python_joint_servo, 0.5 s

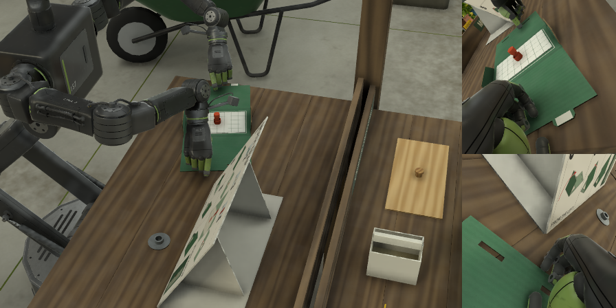R joints 94 17 -105 88 -105 102 -39, 509 -110 -3, -3 9 -100, 32 -94 -9, 18, tips 16 24 107, 17 70 107, 6 44 75, -10 40 66, -21 39 60. L joints 100 74 -114 106 124 -47 -58, 421 271 -3, 3 -8 -100, -32 94 -8, 17, tips 17 -25 106, 17 -70 107, 6 -43 75, -10 -40 66, -21 -39 59. Torso joints 311. Base. Camera 1008 -1416 1248, -23 72 -65, 96 28 -4
right.servo_j([1.646, 0.301, -1.827, 1.534, -1.834, 1.775, -0.673])
right.gripper.move(0.018)
right.move_thumb(0.016, 0.024, 0.107)
right.move_index(0.017, 0.070, 0.107)
right.move_middle(0.006, 0.044, 0.075)
right.move_ring(-0.010, 0.040, 0.066)
right.move_little(-0.021, 0.039, 0.060)
left.servo_j([1.748, 1.296, -1.996, 1.854, 2.167, -0.813, -1.012])
left.gripper.move(0.017)
left.move_thumb(0.017, -0.025, 0.106)
left.move_index(0.017, -0.070, 0.107)
left.move_middle(0.006, -0.043, 0.075)
left.move_ring(-0.010, -0.040, 0.066)
left.move_little(-0.021, -0.039, 0.059)
torso.move(0.311)
base.move(0.000, 0.000, 0.000)

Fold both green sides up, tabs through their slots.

right.servo_j([1.665, 0.257, -1.861, 1.520, -1.789, 1.747, -0.647])
right.gripper.move(0.017)
right.move_index(0.017, 0.068, 0.109)
right.move_middle(0.006, 0.044, 0.074)
right.move_ring(-0.010, 0.040, 0.067)
left.servo_j([1.741, 1.263, -2.002, 1.856, 2.157, -0.783, -0.986])
left.gripper.move(0.018)
left.move_thumb(0.017, -0.024, 0.107)
left.move_index(0.017, -0.069, 0.108)
left.move_middle(0.006, -0.044, 0.074)
left.move_little(-0.022, -0.039, 0.059)
torso.move(0.313)
